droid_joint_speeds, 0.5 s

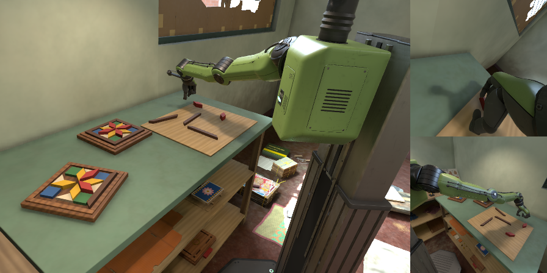R joints 46 54 23 -68 66, 390 -764 60, -3 1 -100, -27 -96 0, 18, tips 17 24 106, 17 70 107, 6 43 74, -10 40 66. Torso joints 705. Base. Camera 355 635 572, -5 -88 -47, -100 1 9

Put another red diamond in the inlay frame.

[0.00, -0.01, 0.01, -0.01, 0.00, 0.81, 0.000, 0.000, 0.000, 0.000, 0.000, 0.000, 0.000, 0.000, 0.000, 0.000, 0.000, 0.000, 0.000, 0.000, 0.000, -0.166]
